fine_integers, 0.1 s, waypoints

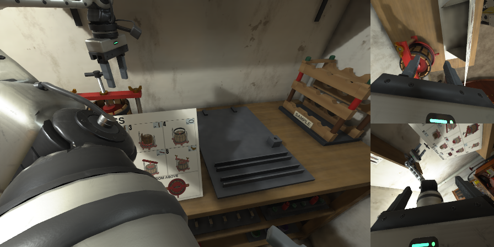R 169 60 273, -25 96 11, -50 -3 -86, 110. L 165 591 332, 0 2 -100, -74 -67 -1, 60. Base. Head 57 38. Camera 87 72 524, 43 66 -61, 84 -54 0
16891,6040,27329,-14794,1985,6277,11000,16463,59082,33193,-28553,12728,119,5958,0,0,0,9990,6610

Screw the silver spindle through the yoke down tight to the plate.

16844,6032,27345,-14844,1929,6264,11000,16589,55555,33221,-28654,12662,-27,6010,-1,0,0,9874,6581
